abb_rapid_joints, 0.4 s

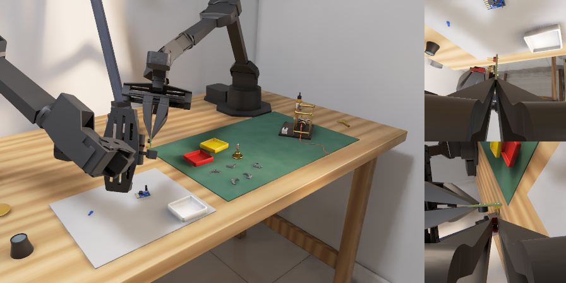R joints 24 35 85 63 97 147, 365 -141 119, -66 67 -33, 20 -27 -94, 5. L joints 68 33 72 -36 32 57, 361 -105 138, 55 -54 -63, 61 78 -13, 0. Camera 971 -452 420, -70 59 -40, 64 77 1
T_ROB_R: MoveAbsJ [23.6,34.8,85.2,62.7,97.1,147.4], vmax, fine, tool0;
T_ROB_R: g_MoveTo 4.6;
T_ROB_L: MoveAbsJ [68.0,32.7,72.4,-35.8,31.9,56.7], vmax, fine, tool0;
T_ROB_L: g_MoveTo 0.4;

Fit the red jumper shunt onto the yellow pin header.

T_ROB_R: MoveAbsJ [23.5,34.8,85.2,62.6,97.1,148.3], vmax, fine, tool0;
T_ROB_R: g_MoveTo 0.6;
T_ROB_L: MoveAbsJ [68.1,32.7,72.3,-35.9,32.2,58.2], vmax, fine, tool0;
T_ROB_L: g_MoveTo 0.0;
